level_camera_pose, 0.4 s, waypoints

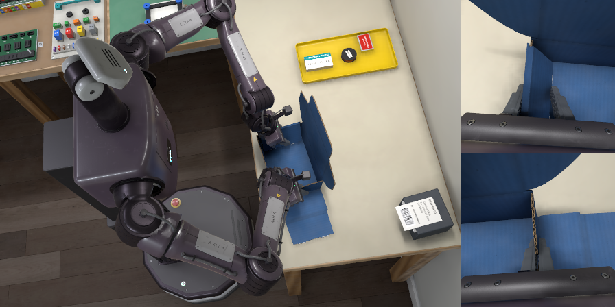R 29 1540 506, 47 87 12, 24 0 -97, 2. L -26 1525 698, 39 91 10, 25 0 -97, 40. Base. Camera 1561, -13 91 39, 99 14 0
R507885376547587512524500403002 L494881424539591510525500403040 B500500500

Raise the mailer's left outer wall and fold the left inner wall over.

R507887376547587513525500403000 L493883427539591510525500403000
